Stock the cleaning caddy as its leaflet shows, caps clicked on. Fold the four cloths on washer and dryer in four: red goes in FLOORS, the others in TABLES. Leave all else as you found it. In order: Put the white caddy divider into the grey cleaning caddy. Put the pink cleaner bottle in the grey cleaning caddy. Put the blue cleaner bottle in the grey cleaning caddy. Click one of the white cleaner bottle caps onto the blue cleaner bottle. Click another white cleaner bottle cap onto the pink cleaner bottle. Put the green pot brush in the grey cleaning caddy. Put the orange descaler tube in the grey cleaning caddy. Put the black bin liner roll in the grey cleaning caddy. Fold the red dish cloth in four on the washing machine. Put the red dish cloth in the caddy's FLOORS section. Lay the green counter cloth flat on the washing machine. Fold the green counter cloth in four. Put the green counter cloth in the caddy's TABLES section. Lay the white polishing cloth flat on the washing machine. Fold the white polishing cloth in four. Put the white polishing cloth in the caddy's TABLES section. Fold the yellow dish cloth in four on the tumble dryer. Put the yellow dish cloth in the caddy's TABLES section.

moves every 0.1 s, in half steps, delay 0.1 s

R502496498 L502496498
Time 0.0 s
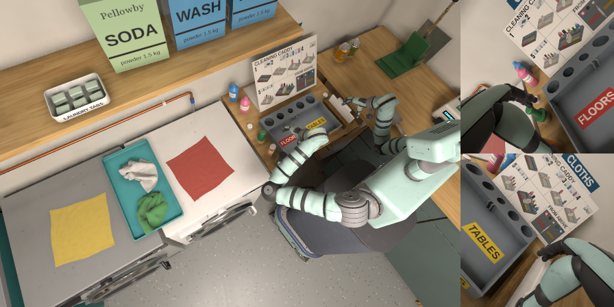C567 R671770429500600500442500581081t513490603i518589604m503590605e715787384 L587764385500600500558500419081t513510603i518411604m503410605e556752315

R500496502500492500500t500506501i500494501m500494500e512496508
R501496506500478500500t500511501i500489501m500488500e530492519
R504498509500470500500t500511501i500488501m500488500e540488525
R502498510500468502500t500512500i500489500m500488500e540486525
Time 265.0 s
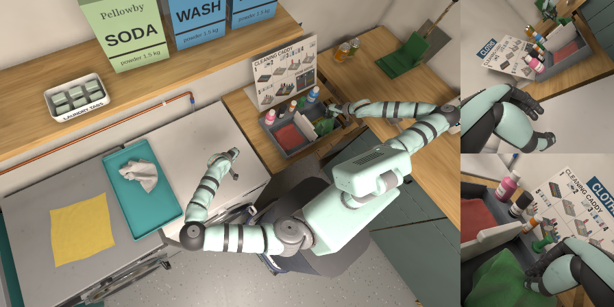C567 R641775422499600501431498572000t512530605i518541605m504542606e714694374 L516768357504600508452509413030t513482604i518440605m503439605e480708267

R492508512500506500500
R491510514502506500500
R491510514502506500500
R491510514500506500500
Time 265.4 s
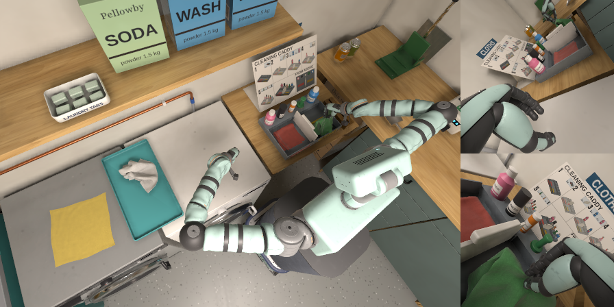C567 R640777424499600502433498574000t512530605i518541605m504542606e711694378 L516768357504600508452509413030t513482604i518440605m503439605e480708267

R491512514500506500500
R491516514500506500500
R491518514502506502500e477504529
R489520516502506502500e477508529
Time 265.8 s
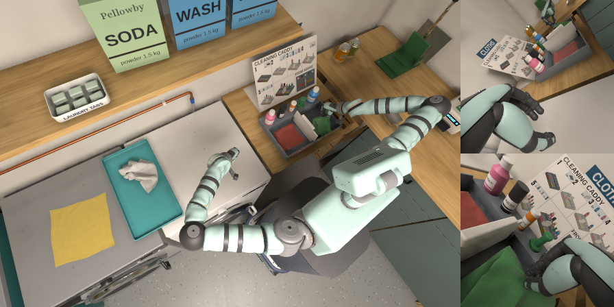C567 R637781428499600502436498577000t512530605i518541605m504542606e706693384 L516768357504600508452509413030t513482604i518440605m503439605e480708267

R489522516500506500500
R489522516502506500500
R491520514502506502500
R495510507
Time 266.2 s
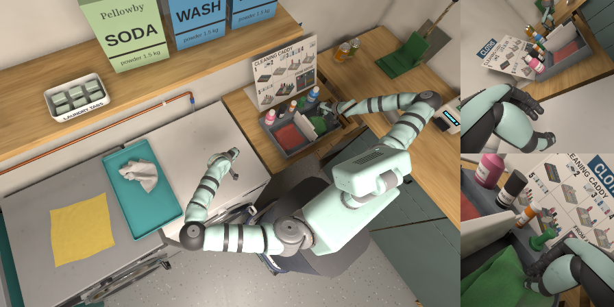C567 R635786432499600502440497580000t512530605i518541605m504542606e701694390 L516768357504600508452508413030t513482604i518440605m503439605e480708267

hold
hold
hold
R498500500500508500500
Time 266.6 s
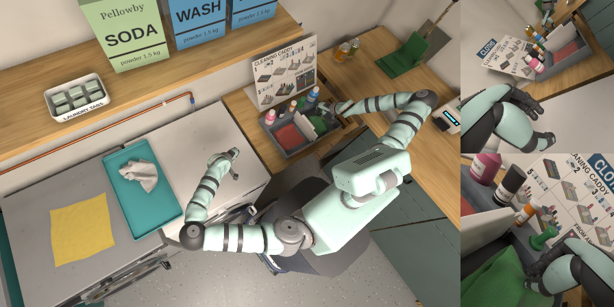C567 R634788433498600503441497581000t512530605i518541605m504542606e700695392 L516768357504600508452509413030t513482604i518440605m503439605e480708267

R496504503500514500500
R494504503502516500500
R494504503502518500500
R496504501500516500500
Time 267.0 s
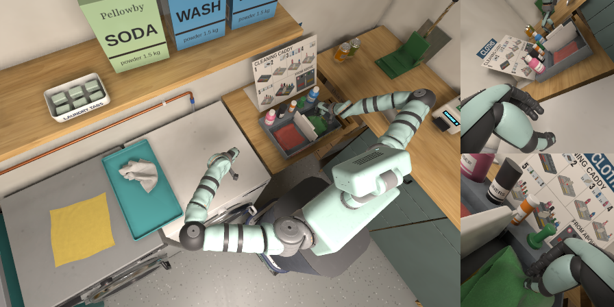C567 R633789434498600503449496586000t512530605i518541605m504542606e698696393 L515768357504600508452508413030t513482604i518440605m503439605e480708267

R496506501500516500500
R494508503500516500500
R495510505500516500500
R495512505500514500500
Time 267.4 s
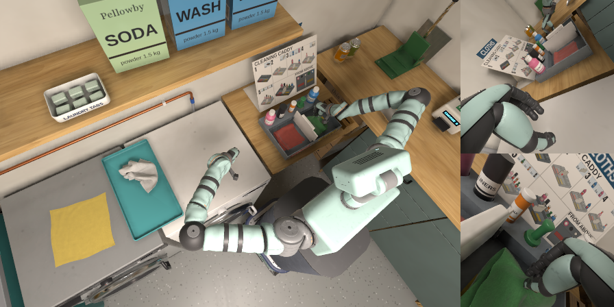C567 R632791435499600503460496592000t512530605i518541605m504542606e695698396 L516768357504600508452509413030t513482604i518440605m503439605e480708267

R495512505500514500500
R493512505500516500500
R495510505502514500500
R496504503502508500500
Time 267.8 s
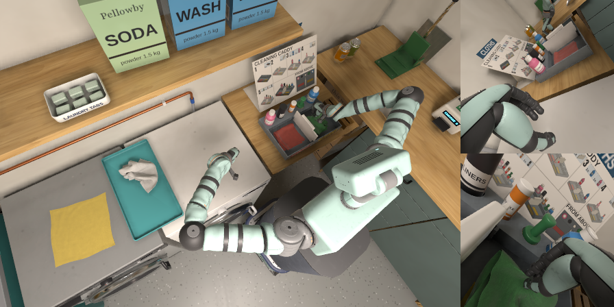C567 R631795437499600503471497596000t512530605i518541605m504542606e691700399 L515768357504600508452509413030t513482604i518440605m503439605e480708267

hold
hold
hold
hold
R505484493500494500500 L487498486500504500500
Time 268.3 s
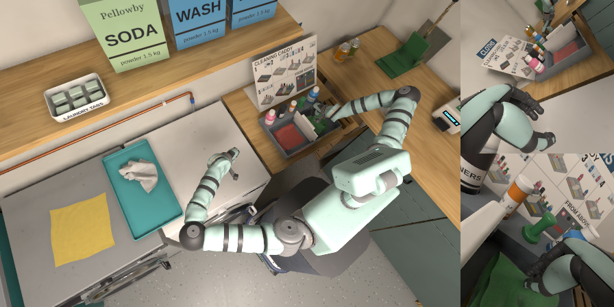C567 R630795438499600504474496597000t512530605i518541605m504542606e690701400 L516768357504600508452509413030t513482604i518440605m503439605e480708267

R510470488500486500500 L472498473500510500500
R513466483500484500500 L467498466500512500500
R511464482500484500500 L467498468500512500500
R511464486500482500500 L468498470500510500500
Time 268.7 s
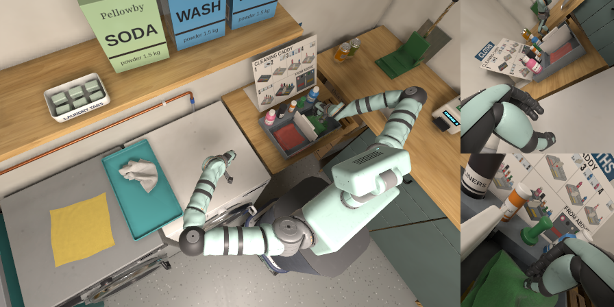C567 R632791436499600504466496594000t512530605i518541605m504542606e694698397 L511768353504600507447509416030t513482604i518440605m503439605e480708262

R512464488500484500500 L468498470500510500500
R511452484498488500500 L468500470500512500500
R513438481498490500500 L468500470500512500500
R513430481498490500500 L467498468500510500500
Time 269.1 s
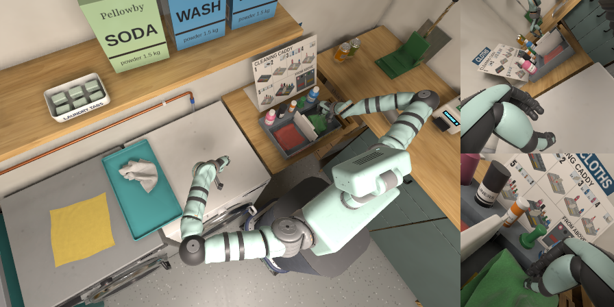C567 R634782433499600503456496590000t512530605i518541605m504542606e701694390 L503768347505600507440509421030t513482604i518440605m503439605e481709256

R513428481500490498500 L467498468500510500500
R512430479500490498500 L468498470500512500500
R511432482498492500500e532504455 L468498470498512500500
R504434489498492500500 L468500470498510500500
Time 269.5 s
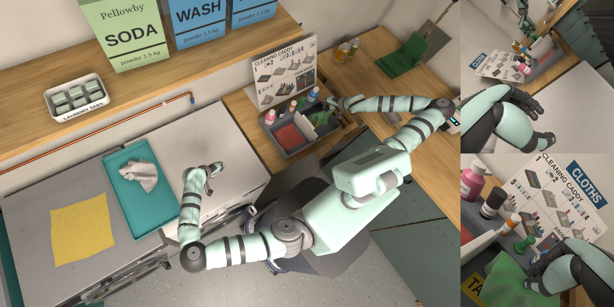C567 R637767428499600503449497586000t512530605i518541605m504542606e710692378 L496768340506600507433509426030t513482604i518440605m503439605e482709251

R497436493500490500500 L468500470500510500500
R493436493500490500500 L468498470500512500500
R493438493500492500500 L468498470500512500500
R493436493500492500500 L468498470500510500500
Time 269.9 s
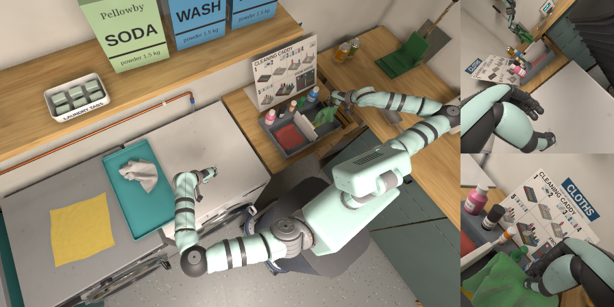C567 R637753427499600502443497582000t512530605i518541605m504542606e714693372 L489769334507600506427509432030t513482604i518440605m503439605e482709249

R490440490500490500500 L468498470500510500500
R469462476500486500500 L470498469500512502500e500492498
R444488462498480500500 L470498469498512502500
R432498456498478500500 L468498472498510500500
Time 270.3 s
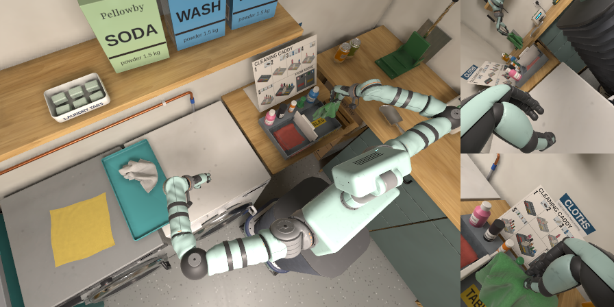C567 R633742424499600502437497577000t512530605i518541605m504542606e714692372 L481769327507600506421509439030t513482604i518440605m503439605e483709247

R430498453500480500500 L468498474500510500500
R429498451500478500500 L482500481
R432498452500478500500
R434496452500480502500
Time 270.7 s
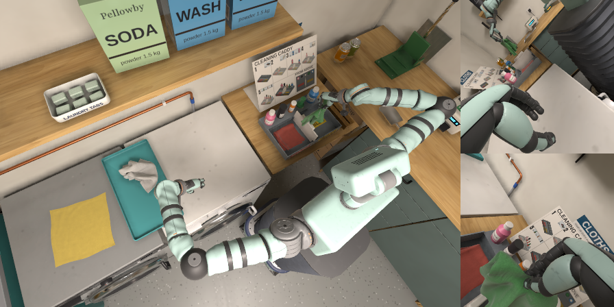C567 R617742414499600502425498566000t512530605i518541605m504541606e707689381 L475769322508600505417509444030t513482604i518440605m503439605e483709247

R434498452500478502500e448478545
R432498454498478502500e441476544
R432498454498478500500e437478543
R432498452500478500500e430482540
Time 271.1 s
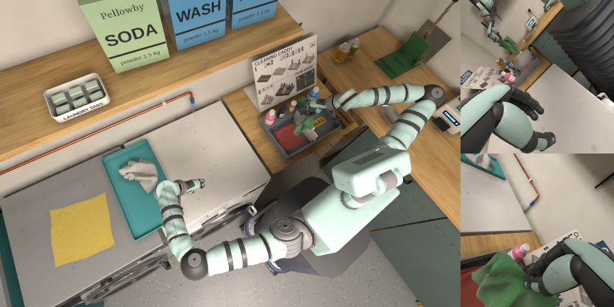C567 R601742404498600501415498553000t512530605i518541605m504541606e695685391 L475769322507600505417509444030t513482604i518440605m503439605e483708247

R432496452500480502500e428482537
R434496452500480502500 L502496498
R434498454500478502500
R432508454500474502500
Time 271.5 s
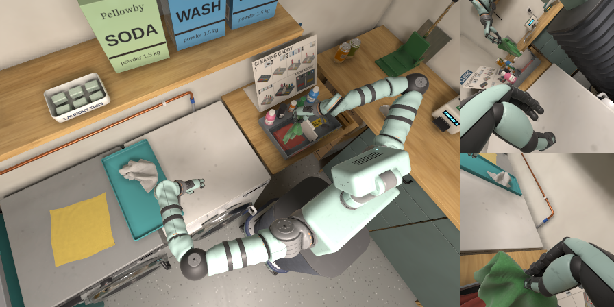C567 R586742393499600501408498538000t512530605i518541605m504541606e679681399 L475769322507600505417509444030t513482604i518440605m503439605e483708247

R428516457498472500500
R426520457498472500500
R426522457500472502500
R428522457500472502500e412510509
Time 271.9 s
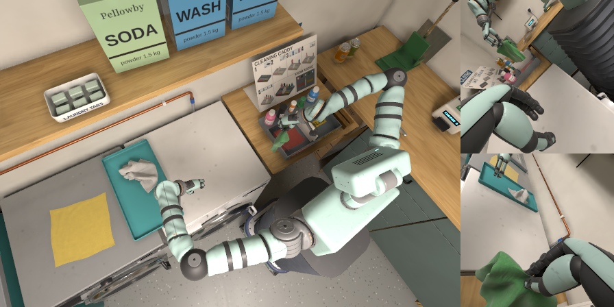C567 R569745384499600500402499519000t512530605i518541605m504541606e660681405 L475769322507600505417509444030t513482604i518440605m503439605e483708247

R428520457500472502500e411514503
R428518457500472502500
R428520457500472502500
R429520459498472502500
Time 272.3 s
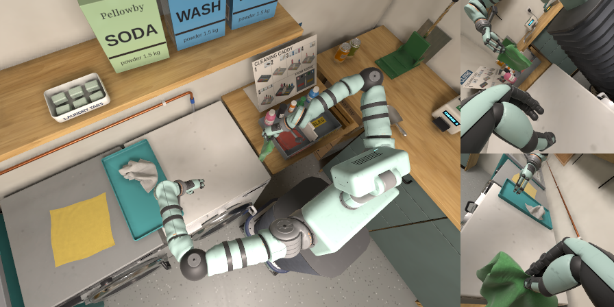C567 R552751374499600500400499497000t512530605i518541605m504541606e640684406 L475769322507600505417509444030t513482604i518440605m503439605e483708246

R429520459498474502500
R429520459500472502500
R431520459500472502500
R440522463500478502500
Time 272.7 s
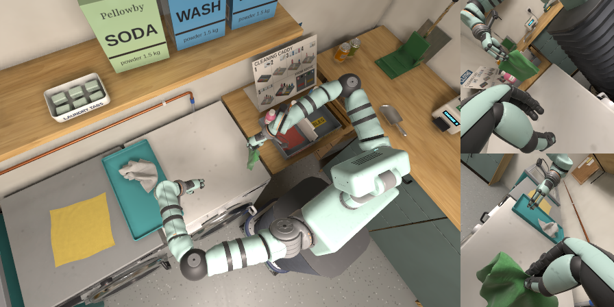C567 R536756364499600499403499476000t512530605i518541605m504541606e622691403 L475769322507600505417509444030t513482604i518440605m503439605e483708246

R451524467500484502500
R455522470500488502500
R460520473500488502500
R478512484
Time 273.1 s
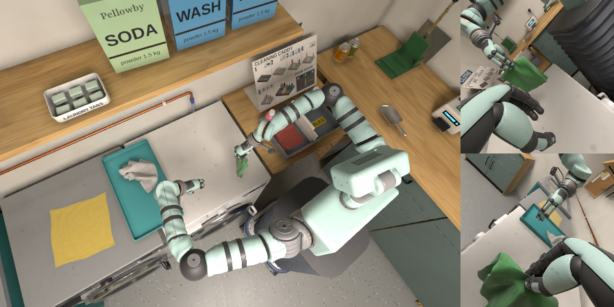C567 R523761356499600499407499463000t512531605i518541605m504541606e609698398 L475769322507600505417509444030t513482604i518440605m503439605e483708246

R495502495
hold
hold
hold
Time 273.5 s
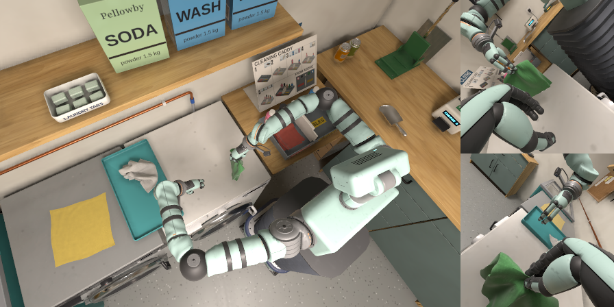C567 R520763354498600499408498460000t512531605i518541605m504541606e605701396 L475769322507600505417509444030t513482604i518440605m503439605e483708246

hold
R504498501
hold
hold
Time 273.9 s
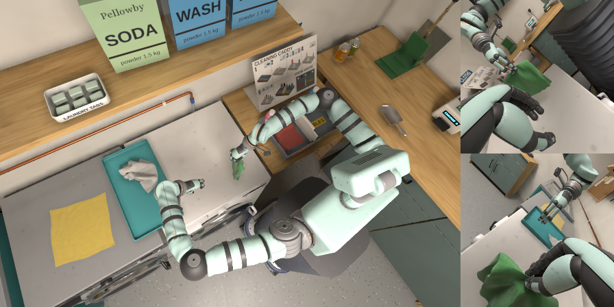C567 R520763354498600499408498460000t512531605i518541605m504541606e605701396 L475769322507600505417509444030t513482604i518440605m503439605e483708246

hold
R483508485500494500500
R464520470500488500500
R455524466500486500500
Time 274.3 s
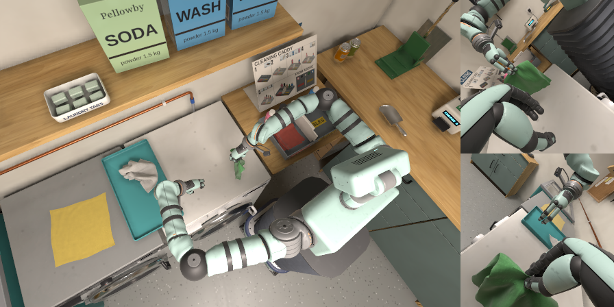C567 R518764353498600499409498458000t512531605i518541605m504541606e604703395 L475769322507600505417509444030t513482604i518440605m503439605e483708246

R457520470500488502500
R478510482500492502500
R497502493
hold
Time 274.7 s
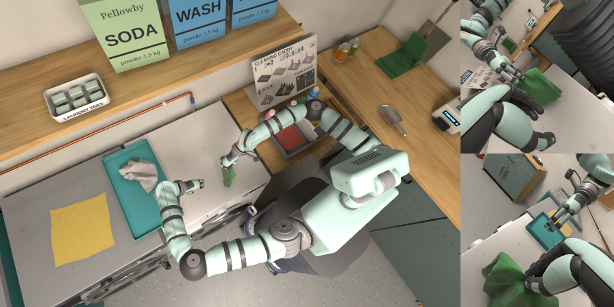C567 R509769347499600499413498450000t512531605i518541605m504541606e596710389 L475769321507600505417509444030t513482604i518440605m503439605e483708246

hold
hold
hold
hold
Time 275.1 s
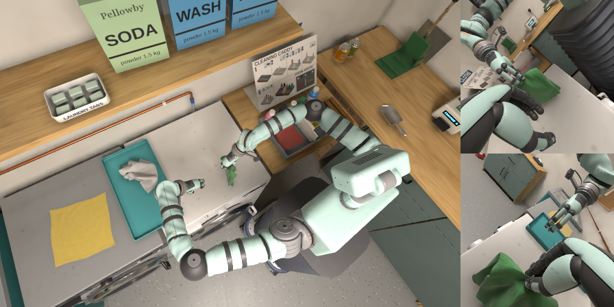C567 R510769347498600499413498450000t512531605i518541605m504541606e596711389 L475769322507600505417509444030t513482604i518440605m503439605e483708246

R504496499
hold
hold
hold
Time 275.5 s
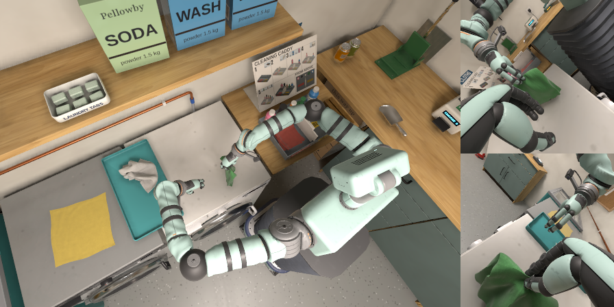C567 R510769347498600499413498450000t512531605i518541605m504541606e596710389 L475769322507600505417509444030t513482604i518440605m503439605e483708246

hold
hold
hold
hold
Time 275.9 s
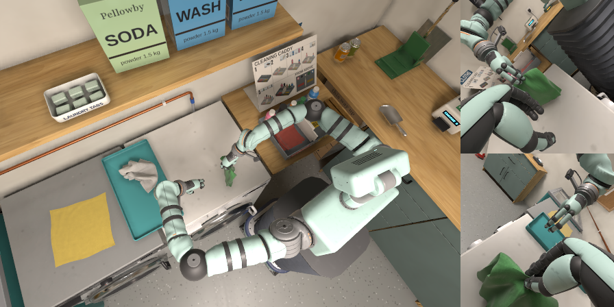C567 R510769347498600499413498450000t512531605i518541605m504541606e596710389 L475769322507600505417509444030t513482604i518440605m503439605e483708246

hold
hold
hold
hold
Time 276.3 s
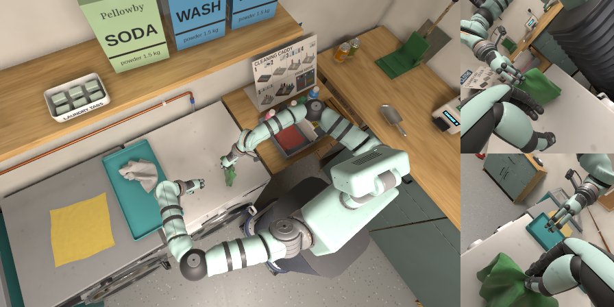C567 R510769347498600499413498450000t512531605i518541605m504541606e596710389 L475769322507600505417509444030t513482604i518440605m503439605e483708246

hold
hold
hold
hold
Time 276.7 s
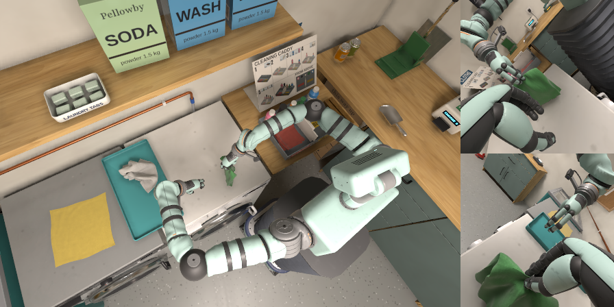C567 R510769347498600499413498450000t512531605i518541605m504541606e596710389 L475769322507600505417509444030t513482604i518440605m503439605e483708246

hold
hold
hold
hold
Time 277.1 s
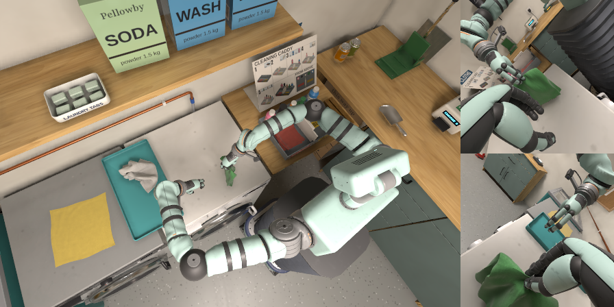C567 R510769347498600499413498450000t512531605i518541605m504541606e596710389 L475769322507600505417509444030t513482604i518440605m503439605e483708246

hold
hold
R509506504
R516514509
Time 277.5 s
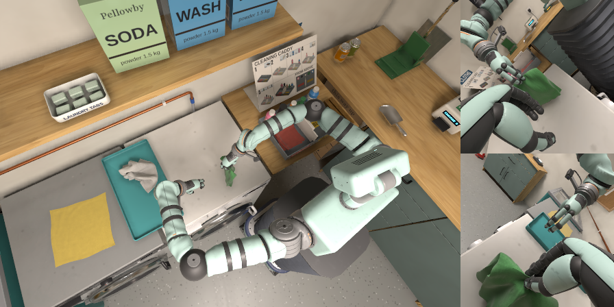C567 R510769347498600499413498450000t512531605i518541605m504541606e596710389 L475769322507600505417509444030t513482604i518440605m503439605e483708246

R518516511e512502510
R520516510e508504509
R523512512
R527508515 L504496501
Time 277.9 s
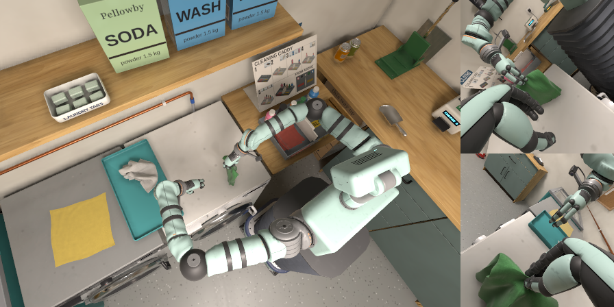C567 R513773349498600499413498450000t512531605i518541605m504541606e598711391 L475769322507600505417509444030t513482604i518440605m503439605e483708246

R530506517 L512498508498502500500
R530508517 L523502514
R529508515 L526504517498502502500
R529506515 L526504517
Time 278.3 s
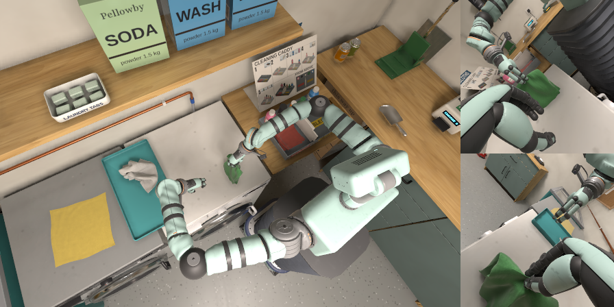C567 R518776353498600499413498450000t512531605i518541605m504541606e603712395 L477770323507600504417509445030t513482604i518440605m503439605e482709248

R529506515 L526502517500502502500
R529508515 L526502517500502502500
R527514515 L526502517
R527520513 L526502517498502502500
